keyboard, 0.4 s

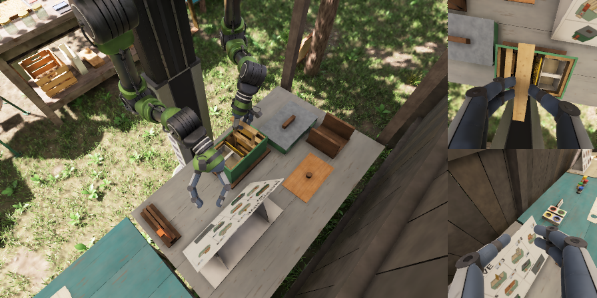R -86 684 260, -3 58 -82, -100 0 3, 37, tips 0 -28 145, 12 27 147, -12 27 147. L 28 825 643, 6 100 4, -65 7 -75, 16, tips 0 16 144, 12 -17 146, -12 -17 146. Base. Camera 1090, -5 84 54, 100 6 0

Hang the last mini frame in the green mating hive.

R> x1 L> a12 f65 s1 e2 x15
